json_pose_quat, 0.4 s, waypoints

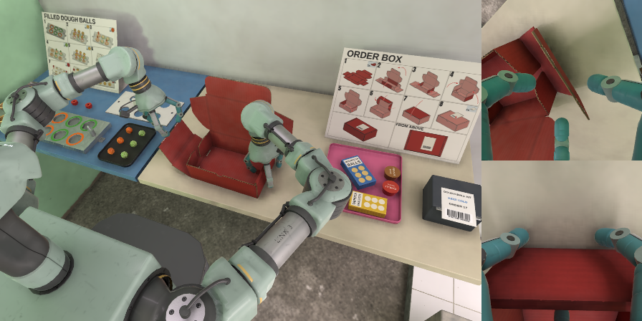R 554 -163 820, 1 -9 -100, -86 51 -5, 79, tips 0 -48 147, 41 24 146, -40 23 145. L 549 175 934, -1 -29 -96, 3 96 -29, 62, tips 0 38 140, 34 -20 141, -34 -19 141. Base. Camera -16 -370 1593, 58 30 -76, 37 -92 -8
{"right": {"position": [0.554, -0.163, 0.820], "rotation": [0.019, 0.495, -0.868, 0.040], "gripper": 0.079, "thumb": [0.000, -0.048, 0.147], "index": [0.041, 0.024, 0.146], "middle": [-0.040, 0.023, 0.145]}, "left": {"position": [0.549, 0.175, 0.934], "rotation": [0.001, -0.013, -0.989, 0.147], "gripper": 0.062, "thumb": [0.000, 0.038, 0.140], "index": [0.034, -0.020, 0.141], "middle": [-0.034, -0.019, 0.141]}, "base": [0.000, 0.000, 0.000]}

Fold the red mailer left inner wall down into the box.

{"right": {"position": [0.554, -0.165, 0.802], "rotation": [0.034, 0.491, -0.868, 0.060], "gripper": 0.096, "index": [0.042, 0.023, 0.147], "middle": [-0.065, 0.027, 0.147]}, "left": {"position": [0.557, 0.209, 0.934], "rotation": [-0.091, -0.252, -0.933, 0.242], "thumb": [0.000, 0.039, 0.140], "index": [0.034, -0.020, 0.140], "middle": [-0.034, -0.020, 0.141]}}
